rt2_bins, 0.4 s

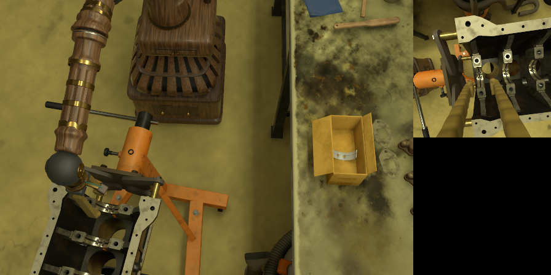R 1054 -106 83, 0 0 -100, 99 -14 0, 50. Camera 1446 345 1508, -41 -7 -91, -6 100 -4

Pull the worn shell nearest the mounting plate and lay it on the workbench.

0 124 136 105 128 128 128 163
